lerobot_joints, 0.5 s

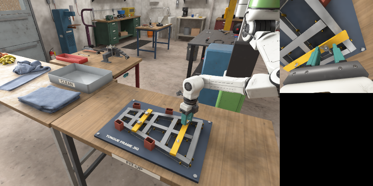R joints -22 76 124 129 124 75 -4, 621 -214 74, 0 0 -100, -93 37 0, 42. Torso joints 539. Base. Camera 1355 -93 658, -75 -43 -50, -49 87 -1
{"j1.pos": -22.4, "j2.pos": 75.7, "j3.pos": 124.4, "j4.pos": 128.9, "j5.pos": 123.9, "j6.pos": 74.5, "j7.pos": -4.1, "grip.pos": 44, "t1.pos": 539.0, "forward.pos": 0.0, "left.pos": 0.0, "turn_left.pos": 0.0}

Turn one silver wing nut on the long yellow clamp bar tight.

{"j1.pos": -22.4, "j2.pos": 75.0, "j3.pos": 125.2, "j4.pos": 128.0, "j5.pos": 124.8, "j6.pos": 73.8, "j7.pos": -3.8, "grip.pos": 2, "t1.pos": 539.0, "forward.pos": -0.1, "left.pos": 0.0, "turn_left.pos": 0.0}
